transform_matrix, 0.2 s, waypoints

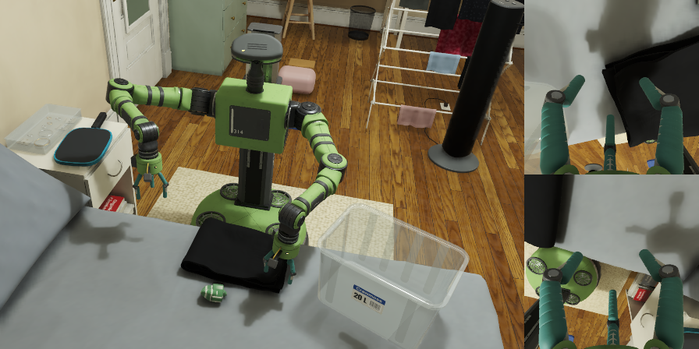R 462 -270 174, 13 5 -99, 77 -64 7, 89. L 620 218 73, 4 -4 -100, 16 -99 4, 87. Camera 1692 280 1222, -80 -11 -58, -18 98 6
right matrix: 0.630 0.766 0.130 0.462 0.767 -0.640 0.053 -0.270 0.124 0.066 -0.990 0.174; gripper: 0.089
left matrix: 0.986 0.159 0.043 0.620 0.160 -0.986 -0.037 0.218 0.036 0.044 -0.998 0.073; gripper: 0.087

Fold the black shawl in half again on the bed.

right matrix: 0.630 0.766 0.131 0.462 0.767 -0.640 0.052 -0.269 0.124 0.068 -0.990 0.174
left matrix: 0.997 0.053 0.047 0.587 0.059 -0.988 -0.143 0.217 0.039 0.145 -0.989 0.064; gripper: 0.076
